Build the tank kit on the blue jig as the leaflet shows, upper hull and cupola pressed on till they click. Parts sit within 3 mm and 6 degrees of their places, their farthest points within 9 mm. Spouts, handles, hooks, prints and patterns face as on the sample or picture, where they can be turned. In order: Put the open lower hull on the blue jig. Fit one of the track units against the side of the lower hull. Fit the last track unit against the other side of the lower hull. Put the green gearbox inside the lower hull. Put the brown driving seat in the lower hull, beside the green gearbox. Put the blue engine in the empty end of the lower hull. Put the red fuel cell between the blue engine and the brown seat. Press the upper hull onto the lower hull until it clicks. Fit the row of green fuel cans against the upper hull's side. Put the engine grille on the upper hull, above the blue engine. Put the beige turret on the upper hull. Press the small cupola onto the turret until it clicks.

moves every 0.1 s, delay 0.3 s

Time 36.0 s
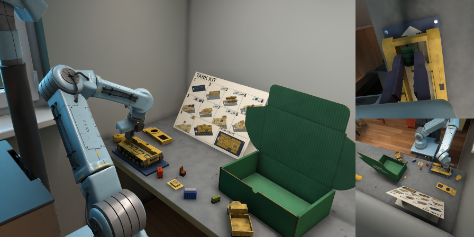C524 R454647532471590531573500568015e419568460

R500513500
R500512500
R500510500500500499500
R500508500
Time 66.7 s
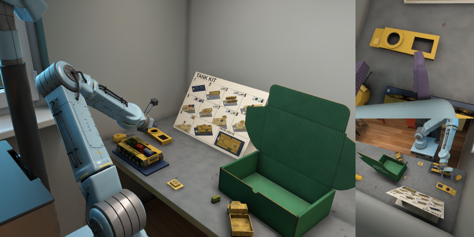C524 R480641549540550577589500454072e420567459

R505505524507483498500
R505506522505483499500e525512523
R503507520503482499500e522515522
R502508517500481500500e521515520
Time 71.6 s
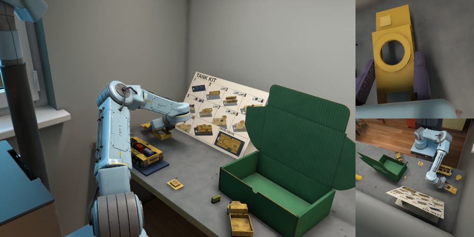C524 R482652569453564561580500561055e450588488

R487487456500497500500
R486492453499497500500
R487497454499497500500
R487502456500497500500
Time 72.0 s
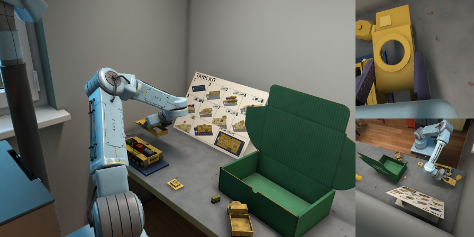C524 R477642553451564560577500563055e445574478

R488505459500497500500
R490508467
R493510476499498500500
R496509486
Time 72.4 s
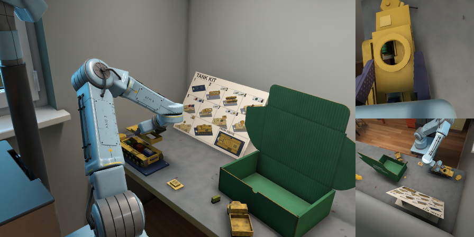C524 R472640533449564558575499567055e439565468

R498506493
hold
hold
hold
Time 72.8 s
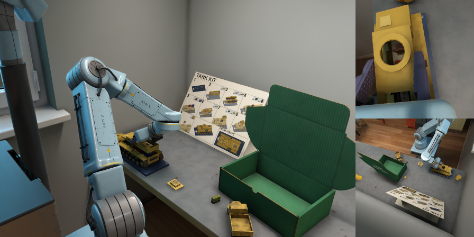C524 R469644524448564556573500568055e437562465

R501502500
R500505500500499500500
R500507500
R500508500
R500508500
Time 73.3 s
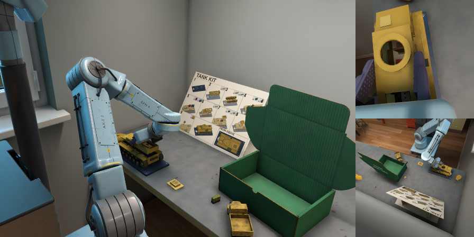C524 R469645524448564556573500568055e437563465

R500507500
R500505500
R500504500
hold
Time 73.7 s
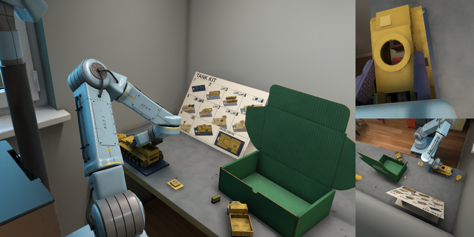C524 R469648524447564556572500569055e437565468

hold
R500508500500500499500
R500511500
R500515500499500498500
R500517500
hold
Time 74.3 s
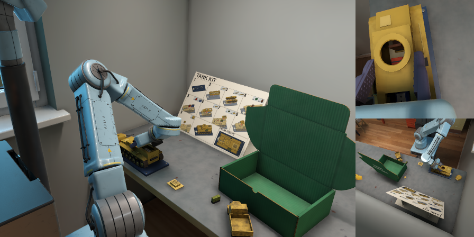C524 R469649524447564556573501569055e437565468

hold
R500510500
R500504500500500496500
R500499500501500497500
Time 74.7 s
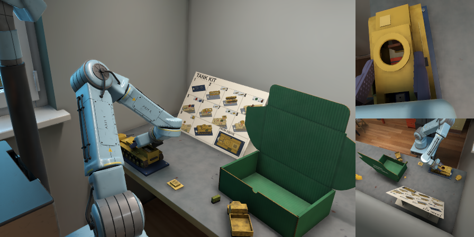C524 R469649524446563555573502569056e438566469

R500496500
R500496500
hold
hold
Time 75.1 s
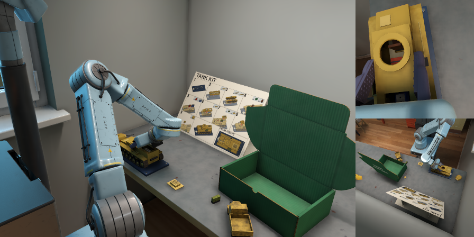C524 R469649524447564556573500569055e437565468

hold
R500502500
R500505500500500501510
R501504500500500500504
hold
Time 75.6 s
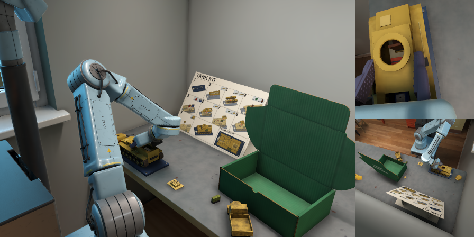C524 R469648524448564556573499569055e436565467

R500499500500500500500
R501496501
R501491501e503493494
R501489500e503491492
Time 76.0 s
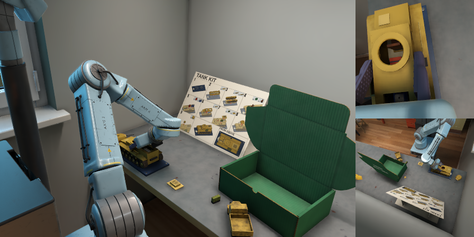C524 R469649524447564556573500569059e437566468

R501490498
R503492496499500499500
R510491490498501499500
R518489483497502498493
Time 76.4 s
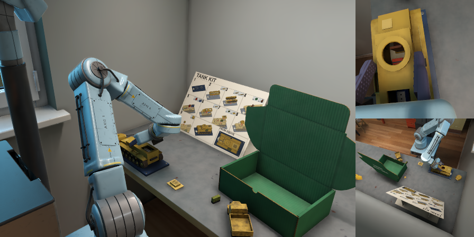C524 R469645524447564556573500569059e438563466

R527489473496503496500
R533491467495503495500
R537495463494503495500
R539498461494504495500
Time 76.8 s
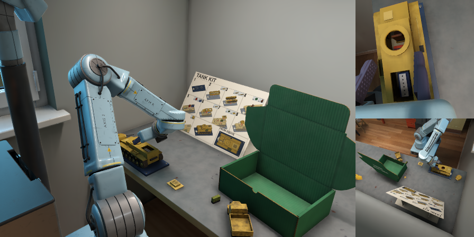C524 R475641518450567555574500567055e439560463

R539501461494504495500
R540502460494504495500
R540504461493504495500
R540505460493504495500
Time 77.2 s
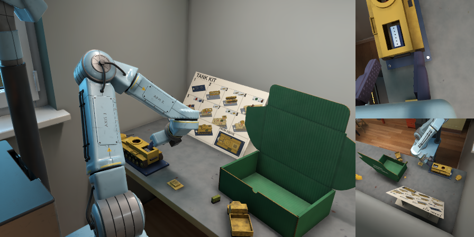C524 R491639502458575551578500563052e444557461

R540506460493504495500
R540507460493504495500e527511517
R540509460493504495500e530514519
R540510461493504495500e534515518
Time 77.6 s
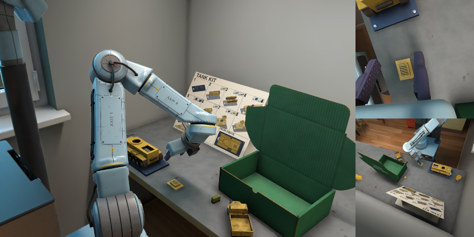C524 R508641485467582546581500559052e452557464

R540512460493504495500
R538514462493504496500
R536517464493504496500
R532518468493503496500
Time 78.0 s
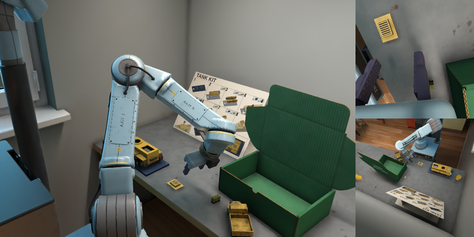C524 R524644468475588540584500554052e466562471

R524519475495502497500
R517518483497502498500e525519509
R510514491
R504509496
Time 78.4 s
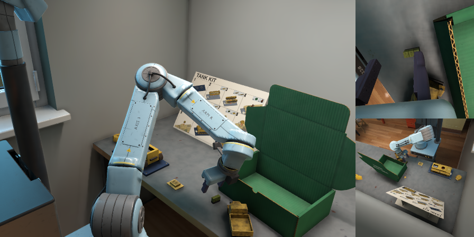C524 R539651453482593532587500550052e483570476

hold
R500501500499500500500
hold
hold
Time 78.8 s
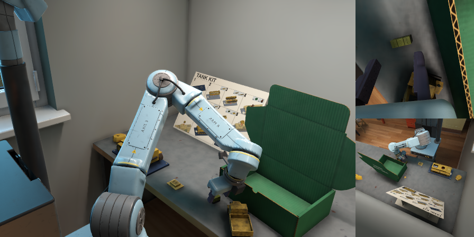C524 R542656449483594531587500549052e491575479

R498503504500499500487
R495507508500498500500
R493511510500497500500
R494513509500497500500
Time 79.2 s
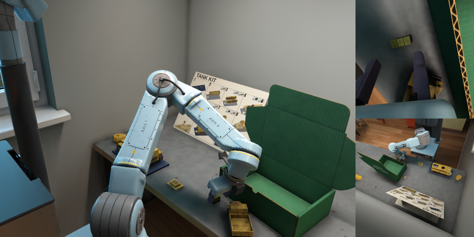C524 R542657449483594530587500549052e491576479

R496511506
R498508502
hold
hold
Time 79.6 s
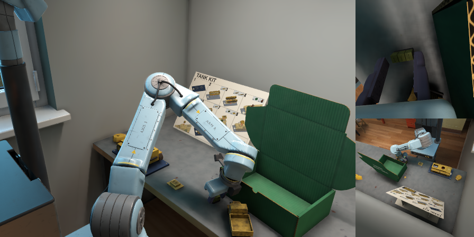C524 R540661453482594529585500552039e489578481

R500500500500500500488
hold
hold
R500500500500500499496
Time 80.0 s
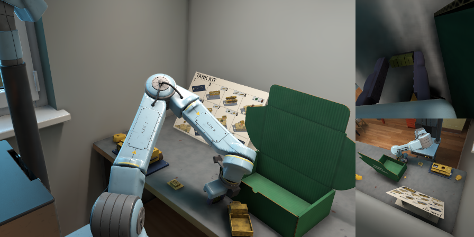C524 R539663453482594529585500552039e489579482

hold
R500500500500500500500
hold
hold
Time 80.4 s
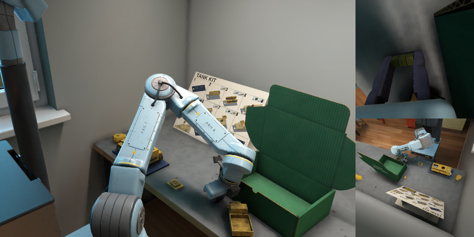C524 R539663453482594529585500552029e488579482

R499498500
R498494501501500501500
R496487503503500502500
R493481506505501503500
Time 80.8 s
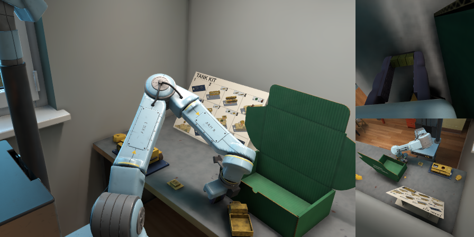C524 R539663453482594529585500552029e488579482

R489476512508503505500
R486473519511505506500
R486475524514506507500
R486478526515507508500
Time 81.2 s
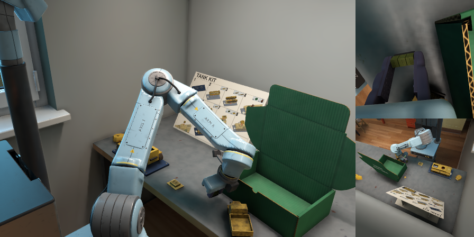C524 R536655456479591536586500550029e485571477

R488482528515508508500e494478478
R488484529515509507500e494483482
R490487531515510506500e494485484
R491487532514510505500
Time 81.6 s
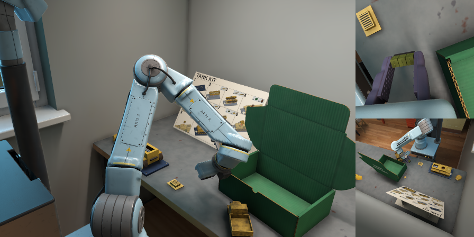C524 R531646466475580554591500542029e482561468

R492489534514511504500
R492491536513512503500
R492492537512514502500
R490493538511515502500
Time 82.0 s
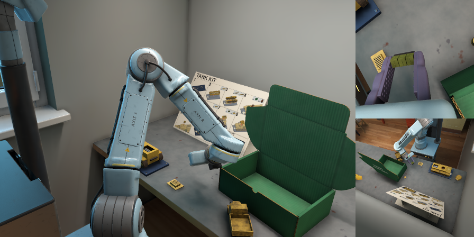C524 R526640482479563575596500526029e478553460

R489493539509515501500
R486494539507516500500
R482494537504517500500
R479495535501518500500e449501495
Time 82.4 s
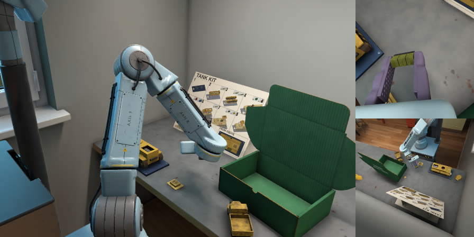C524 R523637496493550586600500508029e472552459

R477496531498518500500
R474497525495517500500
R472498519493516501500
R470498513491516503500
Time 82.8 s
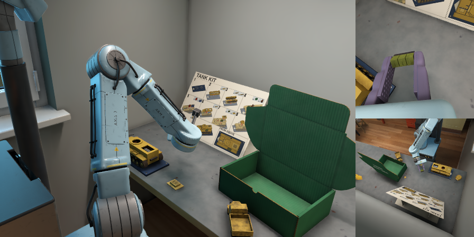C524 R515634512514547587599501483029e454552458

R469499508490515504500
R469500502489513505500e487488469
R470502497489512506500e504481468
R472502494489511506500e520478471
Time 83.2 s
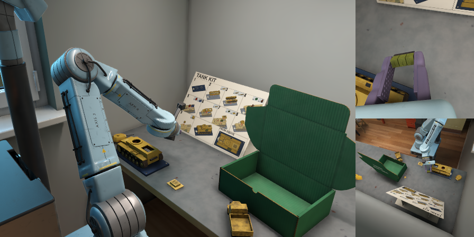C524 R503634519532557576592501460029e433553451

R471503492488511506500
R471503489488511507500e540478479
R470503486488510509500e535484485
R468505484488509510500e523491490
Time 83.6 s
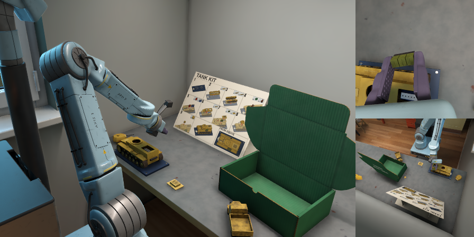C524 R488635518539573557582500443029e436544436

R469508482488508511500e510496494
R470509482488507511500e502499497
R474509484490505509500e497500499
R479508487492504507500e495501500
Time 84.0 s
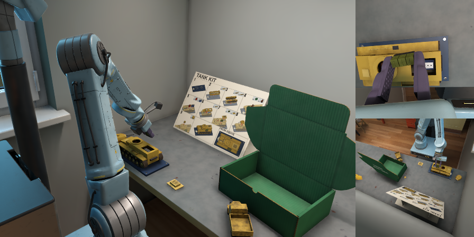C524 R477636512536584540575500434029e446540431

R486507490495503505500e496501500
R492505494497502504500e497501500
R496502497498501502500
R498501499
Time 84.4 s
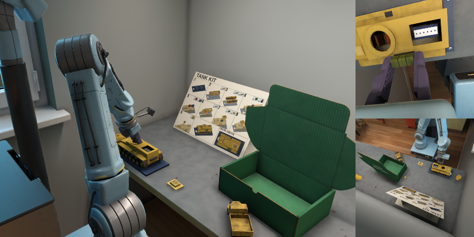C524 R466640506527593526570500428029e445539430

hold
hold
hold
R501503500
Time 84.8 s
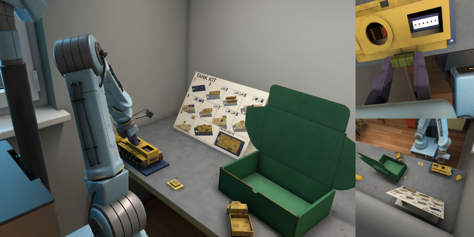C524 R464641504525594524569500427029e444540430

R501507500e494503504
R500512500e488505507
R499515500e486507509
R500514500e488507509
R500511500e492505507
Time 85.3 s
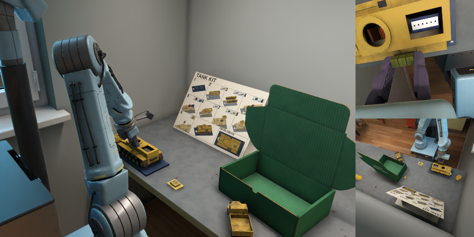C524 R465643504525594524569500427029e443540431

R500508500
R500507500
R500505500
R500504500
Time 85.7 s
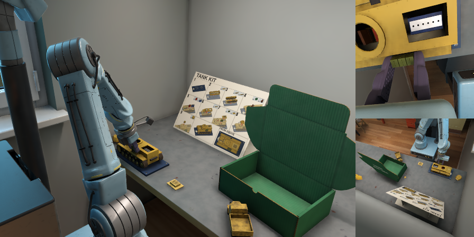C524 R465649504525594524569500427029e438543435

hold
hold
R500502500500500500510
R500502500500500500504
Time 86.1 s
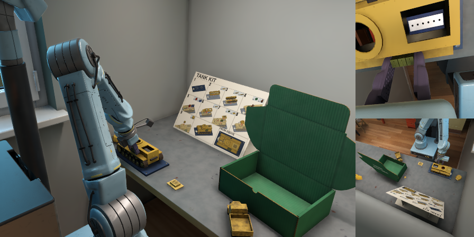C524 R464650504525594524569500427029e437544436

hold
R501499500
R501497500
R501492500
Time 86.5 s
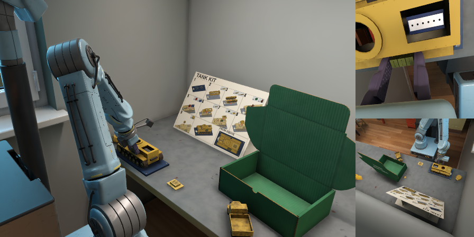C524 R464650504525594524569500427033e437544436

R501489500
R502490499500499500500
R503492499501497499500
R509491498503494497500
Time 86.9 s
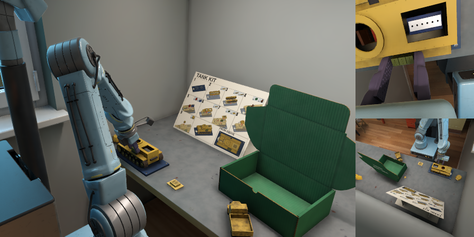C524 R465648504525594524569500427033e438543435

R515489499505492495513
R522490502508491493500
R525492505510490492500
R527494510511489492500
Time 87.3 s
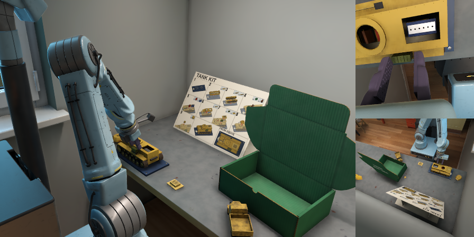C524 R468644504526592528573500432034e440541431

R528497515512489492500
R531499518512489492500
R535500520512488493500
R538501519511487494500e518506525
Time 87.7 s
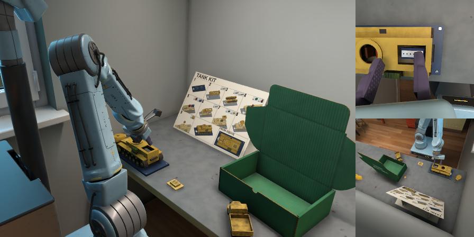C524 R479640507530584546583501444046e442540429

R541502516511486495500e517509529
R542504508510485496500e517511532
R542505500508485497500e518513533
R540506490507484498500e527512529
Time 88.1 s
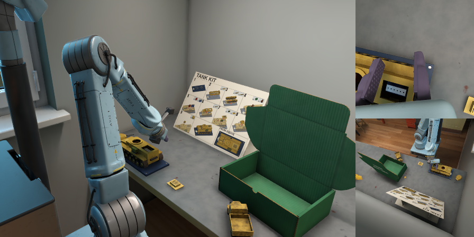C524 R496641516527570567593500463046e449543441

R536507482505483499500
R530508475504482500500
R521509471503482500500e536511518
R511510469501482500500e529511515
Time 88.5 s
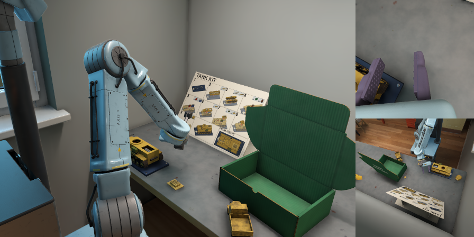C524 R512643513514562577598500482046e456547451

R503510469499481499500e525511513
R497510470498481499500e517511514
R491511472497481499500e513511512
R487511475496482499500
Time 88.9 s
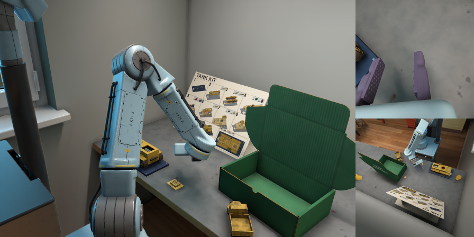C524 R519648498490561579599500513046e474552459

R484510477495482498500
R483511480494483497500
R483511482494484497500
R484510484494485497500
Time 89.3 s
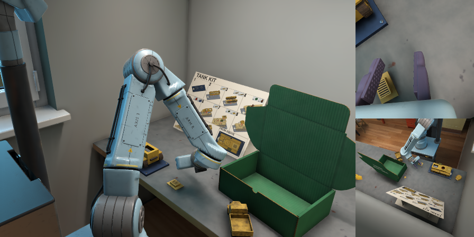C524 R515652487470565570592500539046e478556463

R485508486495486497500
R489506490496490497500
R494505494497494498500
R497503497498497499500
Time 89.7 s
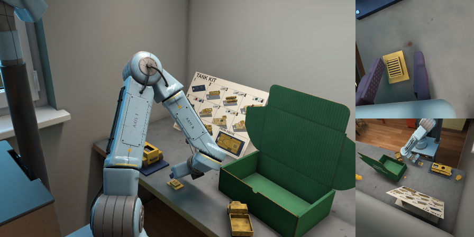C524 R508656479459572556581500559046e476559467

hold
hold
hold
R497502499500500500487
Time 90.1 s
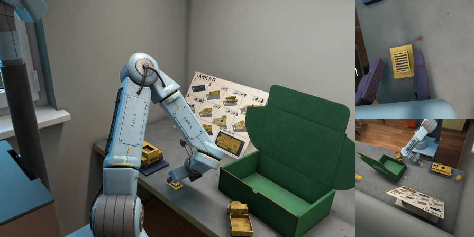C524 R506658478457574552577500563046e474560468

R495504497
R495507496
R496509497
R497508498
R499505498
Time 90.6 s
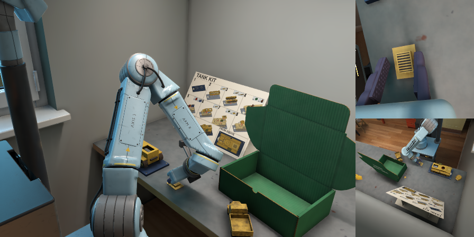C524 R504659477457574552577500563033e474560468

R500502499
hold
R500500501500500500488
hold
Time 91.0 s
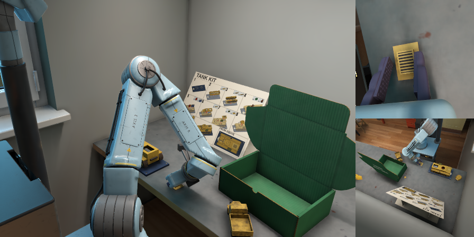C524 R504662476457574552577500563033e475562471

R500500500
hold
hold
hold
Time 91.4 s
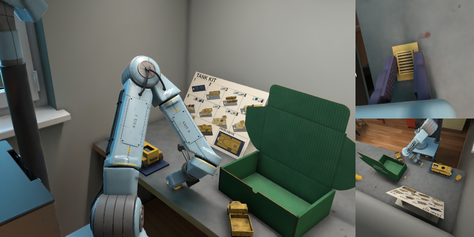C524 R504662476457574552577500563024e475562471

R500498500500500500497
R499494500
R498485502
R497476504
R492467510500499500500
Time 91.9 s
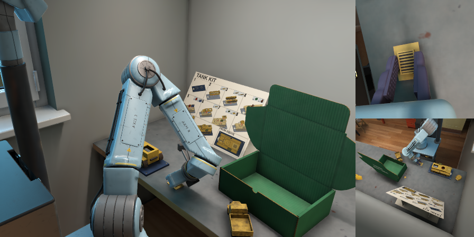C524 R503661476457574552577500563023e475562471

R486463516
R479465524500499500500
R474471531501498500500e472481468
R471480536501498500500e476489478
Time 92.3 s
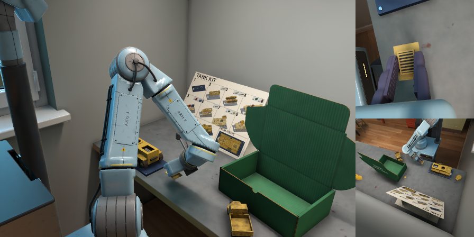C524 R501650479457574551577500564023e468554462

R470487538500498500500e478496489
R469494538500497500500
R470500536
R476506530501498500500
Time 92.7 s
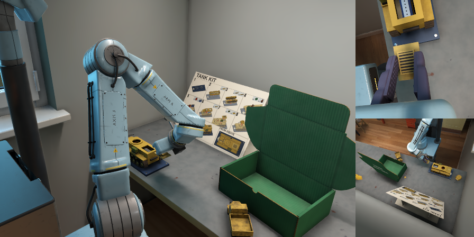C524 R490639493456574550575500566023e455546449

R481509523
R490508514
R495506506
R498503502
